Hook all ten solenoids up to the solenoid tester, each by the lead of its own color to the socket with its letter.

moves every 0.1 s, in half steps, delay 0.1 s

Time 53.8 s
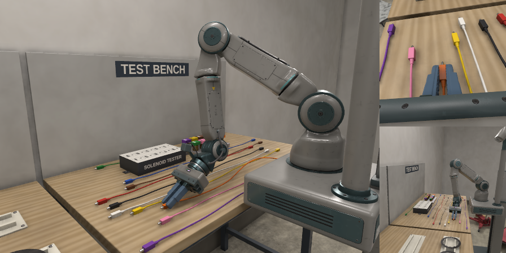C511 R477590418435554446437501577011e516471465

hold
R499500501503500500504
R500498503504504499500
R503498503504506499500
R506500503
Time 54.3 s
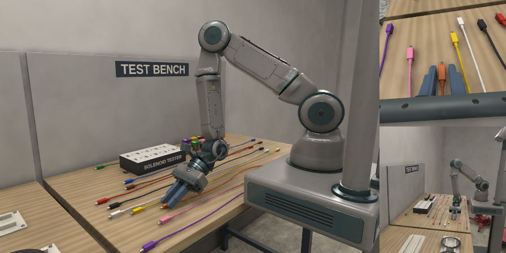C511 R477590419435556449438500578019e516471464

R506504503
hold
hold
R503502500501502499481
hold
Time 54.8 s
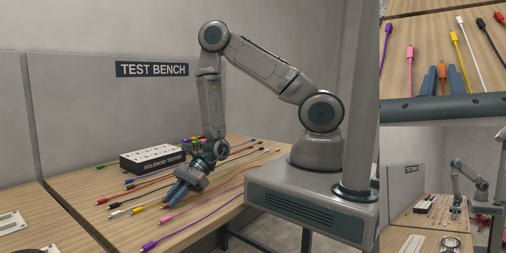C511 R478590419434556449439499579019e516470463

R503502500500500500500
hold
hold
hold
R504480507506498497500
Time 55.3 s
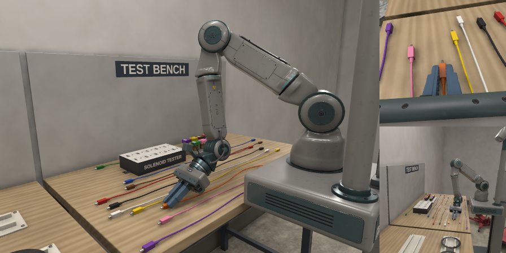C511 R478590419434556450439500579011e516470463

R510458516510496493500
R513438535517492489500
R510434558524490484500
R502438581528488483500
R496446595530488482500
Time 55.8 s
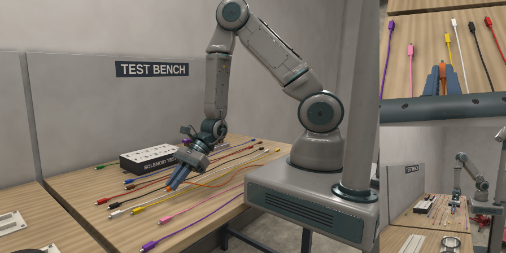C511 R480578428442568454434495575011e530455460

R493456603531488480500
R491460606532488481500e548464477
R489462605532488481500e524474459
R490462603531486480500e510482453
R489464608532488479500
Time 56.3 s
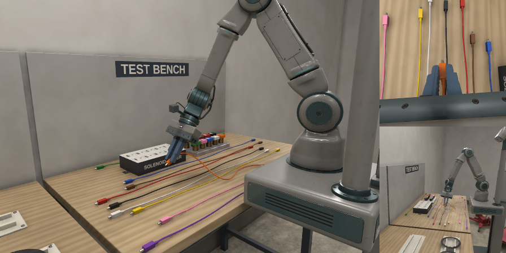C511 R478567453459586470425487565011e546442456

R491466609532488479500
R491466609532488479500
R491468609532486479500
R489470610532486479500
R488470609532486479500
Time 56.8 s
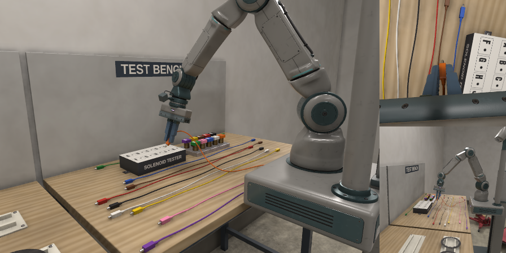C511 R475558481477597492416484552011e543442449

R488470609532488479500
R488472609532488481500
R488474612532488481500
R488476612532486481500
R486478613532486479500
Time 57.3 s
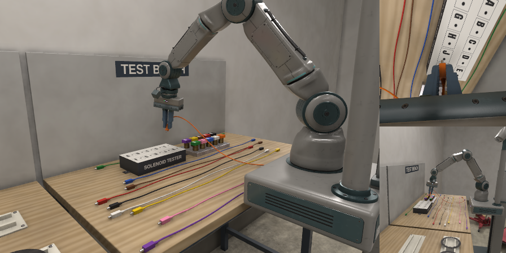C511 R472551510494598518408487538011e534448448

R488484612532488479500
R489506605532488481500
R489532591532486481500
R495560557531488483500
R497576523527490484500
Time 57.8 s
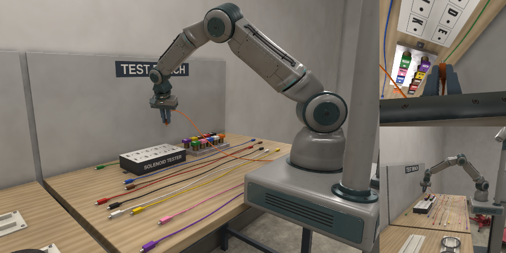C511 R469552535507590544403495524011e521460452

R500574500520492489500
R500558497513494493500
R500534500
hold
R501502499500500500500
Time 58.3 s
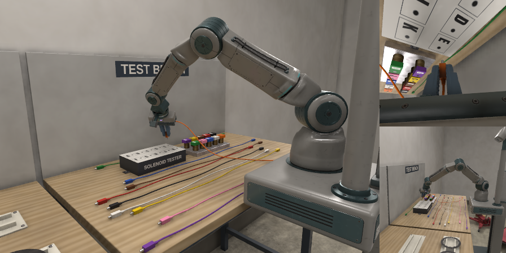C511 R468566536511583555402500519011e511472446

hold
hold
R506520500
R508538500
R507540499
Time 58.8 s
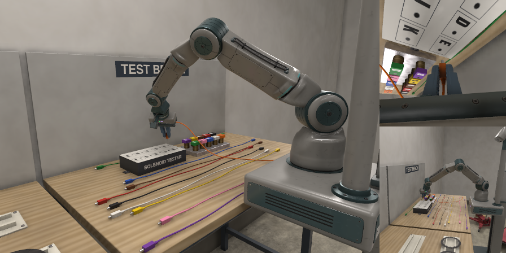C511 R469569536511583555402500519011e510472446

R501524499
R501518499
R500518500
R501522501
R500524500
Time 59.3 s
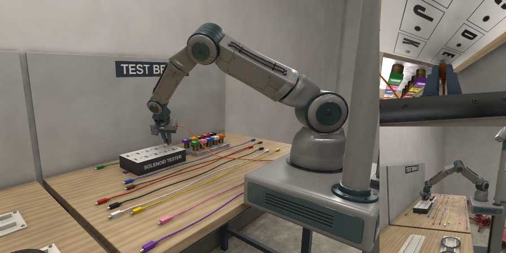C511 R470575536511583555402500519011e508476447

R501528501
R501534501
hold
R501524501
R501514501
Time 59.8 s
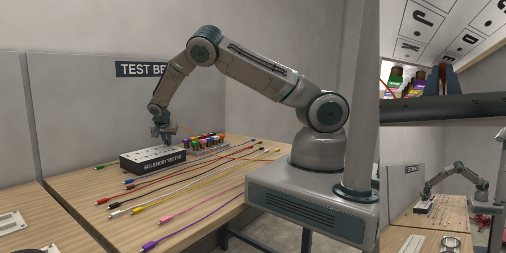C511 R470576536510582557402499519011e507478446

R501504501
R501502501
hold
hold
R501502501500500500510
R501502501500500500509
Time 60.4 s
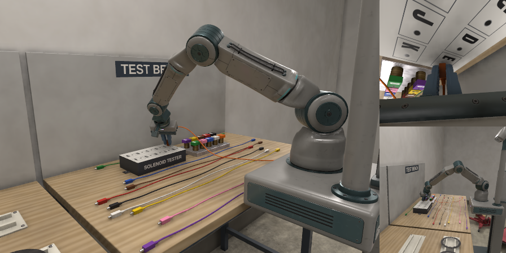C511 R470576536511583555402500519011e507477447

hold
hold
R499488493
R496468479
R494448466493502504500
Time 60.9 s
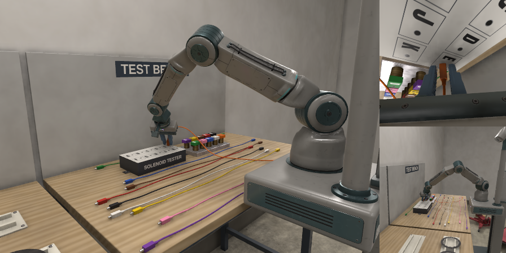C511 R470576536511583555402500519020e507477446

R491438458482506510500
R493430456472510514500
R491426452466512517500
R488430443465512519514
R483444432463512520500
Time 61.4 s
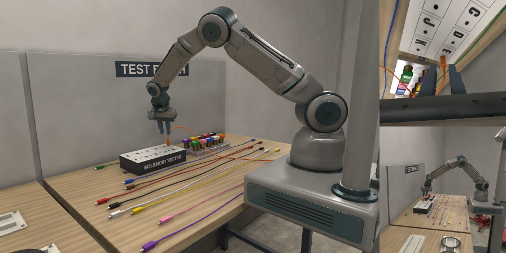C511 R468560525506591541403495525020e518462448

R478464422463512520500
R474482415463512520500
R474498412465512519500
R473508411465510519500
R473512411465510519500
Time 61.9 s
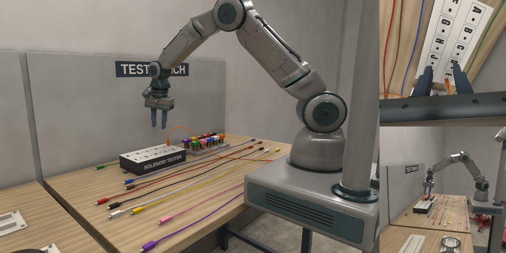C511 R462552506492599511408488538034e528453451

R471514412463512520500
R473518414463512520500
R473520414463512520500
R473522414465512519500
R473522414465512519500
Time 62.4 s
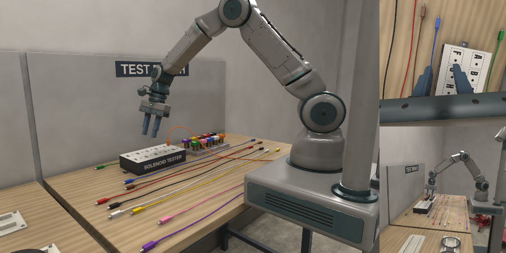C511 R455556484475595482415487551034e532451455

R471526415465512521500
R473528417465512521500
R474534418463510520500
R474542421465510519500e482532544
R479554434465512519500e476546555
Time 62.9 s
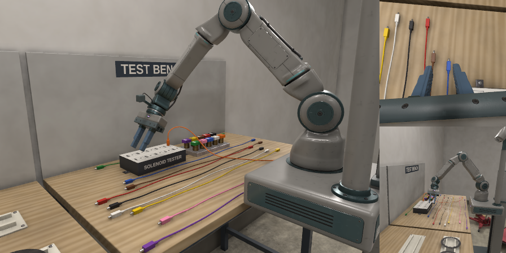C511 R448563462457580459423491563034e532454462

R486566452466512520500
R493568476469510517500
R496560493476508513500
R499540499484506510500
R500520500
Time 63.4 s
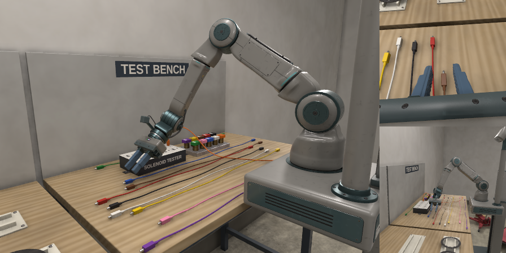C511 R444577451442560444430499571034e526468478

hold
hold
hold
R500516500500500500487
R499532499
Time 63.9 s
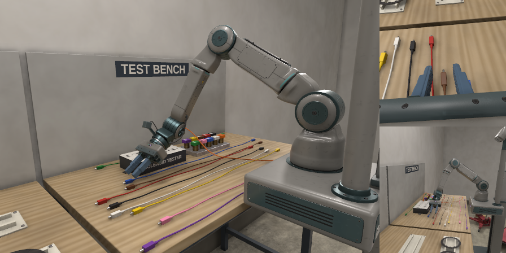C511 R444580451440556443431499572033e526471481

R499544499
R499544499
R501538499
R501528501
hold
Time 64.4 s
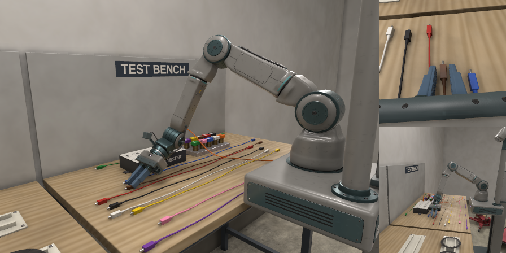C511 R444590451440556443431499572021e522479484

R501504501
R500504500500500500479
hold
hold
hold
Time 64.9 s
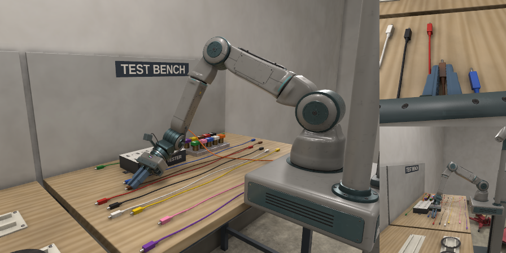C511 R445591451440556443431499572011e522480485

R497504503501500499500
hold
hold
hold
R504482507506500494500
R513460513511500491500
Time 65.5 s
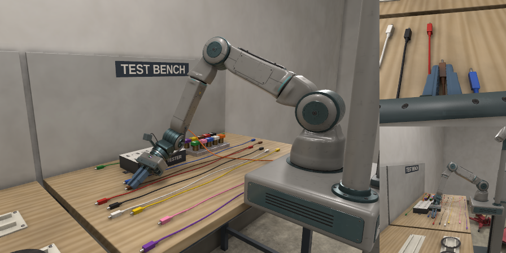C511 R444591451440556442430499572011e522480484

R531438517520496486500
R550434521527494482500
R560436534531494477500
R567442541531494477500
R568448551530494476500
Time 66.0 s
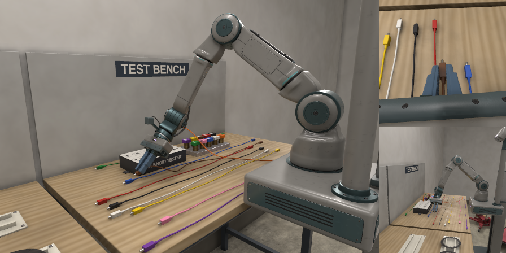C511 R453578456450572452428496569011e530461473

R567452555531492474500
R562454562532492476500
R558456566532494476500
R554460573532494476500
R548462579531494474500
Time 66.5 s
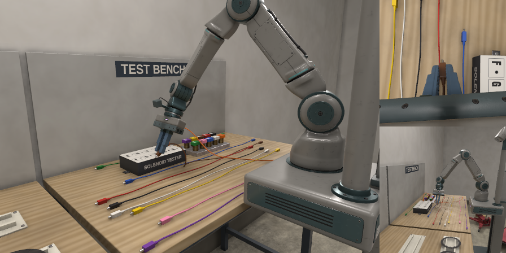C511 R469565470468591472423492563011e539447457

R544464583532492476500
R539464586532494476500
R533466589532494476500
R526470590532494476500
R519476595532492476500
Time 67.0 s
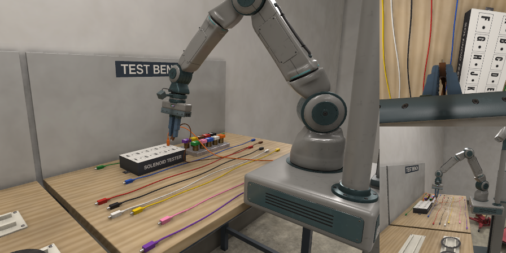C511 R479556491489599497418492557011e540444449

R512478596532492476500
R505484598532494476500
R498494596532494476500
R492518588532494476500
R488540572532494476500
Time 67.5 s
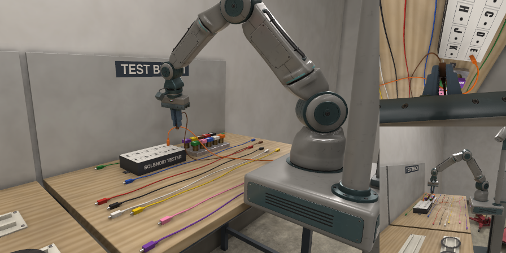C511 R482551515508597524413495550011e531450447

R490564544531494477500
R496576516528494480500
R500572500523494486500
R500554497514496491500
R500530500507498496500
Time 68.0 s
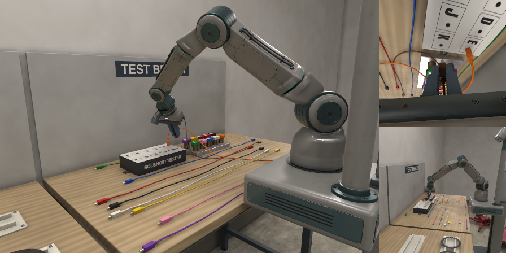C511 R480566525523585548410500545011e514466442

hold
hold
hold
R501508499
R503516497
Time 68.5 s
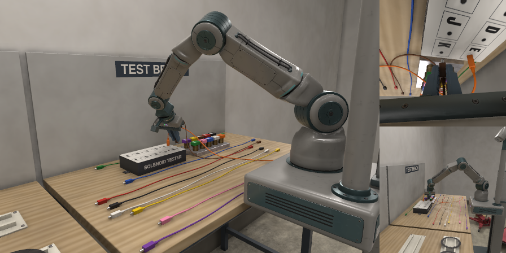C511 R480569525525583551410500544011e511469440

R501520499
R500518500
R500518500
R500520500
R500520500
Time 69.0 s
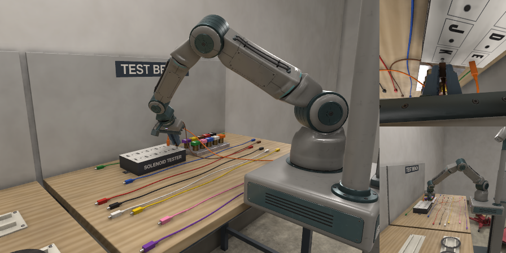C511 R480574525525583551410500544011e510472440

R500524500
R500526500
R500526500
R501526499
hold
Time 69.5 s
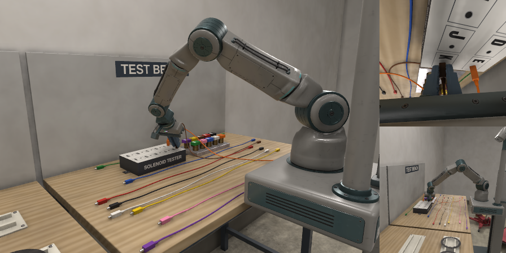C511 R480576525525582552410500544011e508474440

R501514499
R503504500
R503502500
hold
hold
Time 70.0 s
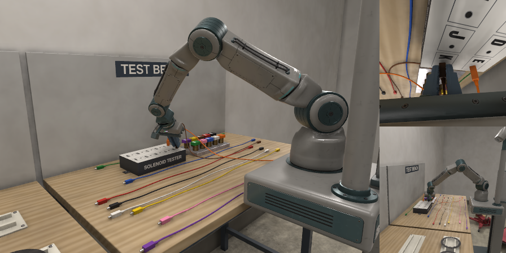C511 R480576525524582551410500544011e509473440

R501502499499500499510
R501502499499500499509
hold
hold
R497488494
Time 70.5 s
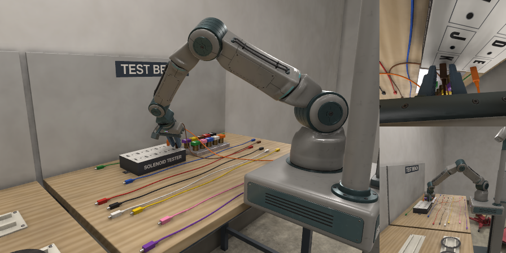C511 R480576525525583551410500544021e509473440

R491470483
R487450470494504506500
R481436462487508513500
R480428458480512520500
R476422453476514524500
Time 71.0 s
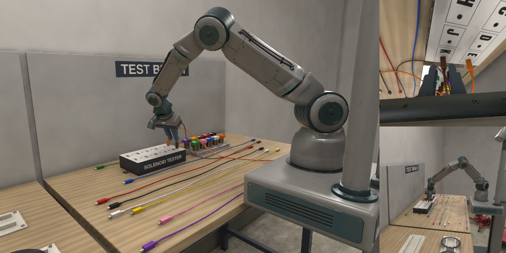C511 R477566518522587545412498547020e513467439

R464428451473514524514
R442444454472514526500
R421468461472514526500
R407490469475514526500
R402506476475514526500
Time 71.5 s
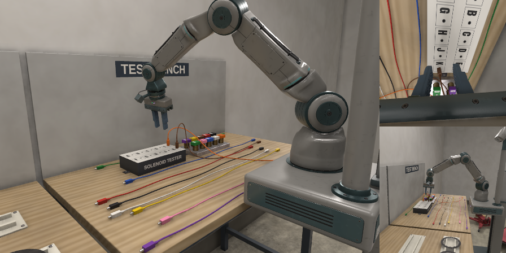C511 R463552507505597522420491559034e523456444

R401516481472514526500
R401520486472514526500
R401524486473514527500
R401526486473514527500
R401528486473514527500
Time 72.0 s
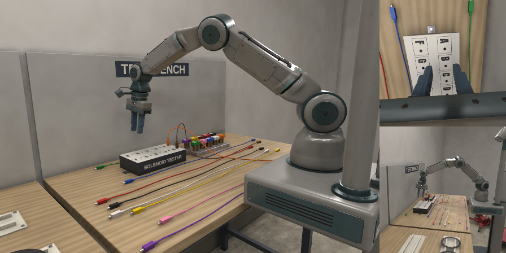C511 R438556502485599500430490571034e516466455

R402532488473514527500
R402534488473516527500
R407540489473516527500
R409548489473514527500
R425560490475514526500
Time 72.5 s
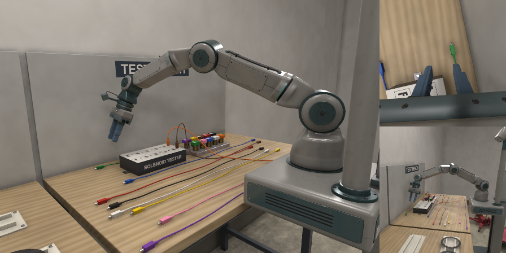C511 R412565499460589479443494582034e509488469

R448572493476514524500
R472574497479512521500
R489564500483510517500
R499544501489506511500
hold
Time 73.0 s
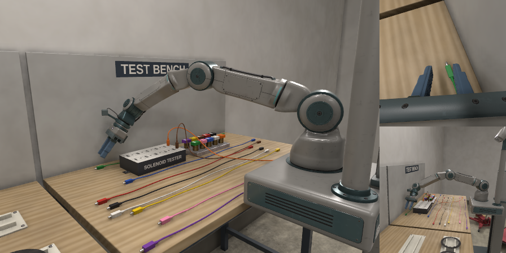C511 R404580498445578470451499587034e508499476

hold
hold
R500502500
R499504501500500500494
R494516506
R490528510
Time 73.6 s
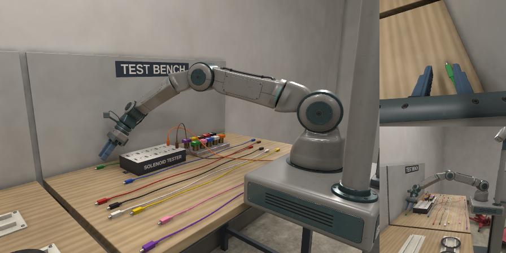C511 R404581498444577469452500587027e508500477

R487540513
R490544510
R494538506
R497528503
R499514501
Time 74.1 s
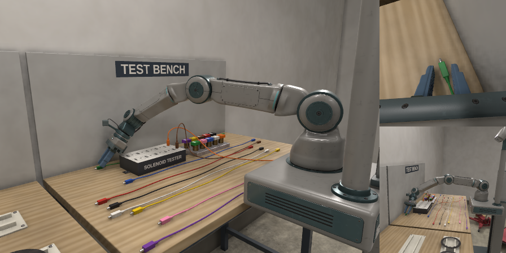C511 R402590500444577469451500587028e506511479

hold
hold
R500504500501500499472
hold
hold
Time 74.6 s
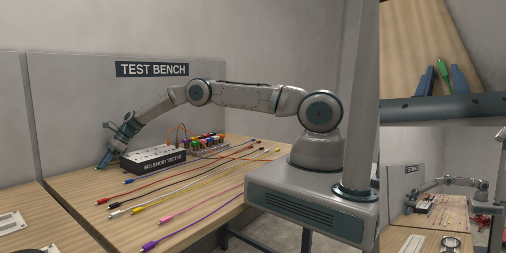C511 R402592500444577469451500587027e506513479

hold
hold
hold
R506486506506498497500
R511466508511494494500
R523444511520490489500
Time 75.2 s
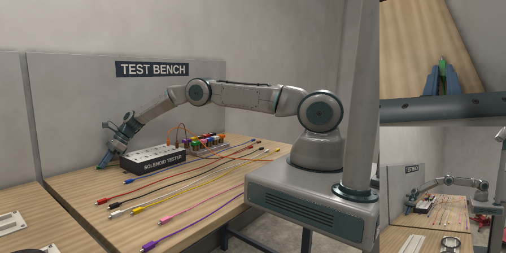C511 R402591500445578470451499587011e506512479

R531440514527486484500
R540442517530482482500
R544448521531482480500
R550452524531482480500
R552456524531482480500
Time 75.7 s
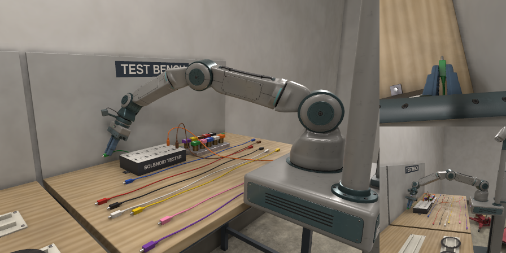C511 R410578504458589482440488579011e507497473

R555458524531482480500
R557460525531482480500e505450458
R555460527531482480500
R555462527531482480500
R555462527532482481500
